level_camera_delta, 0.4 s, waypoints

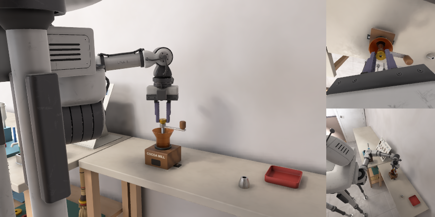R -4 256 996, 0 100 1, 99 0 -11, 27. Base. Camera 425, 0 21 98, 100 1 0

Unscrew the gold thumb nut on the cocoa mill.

R499500498499392500473 B500500500
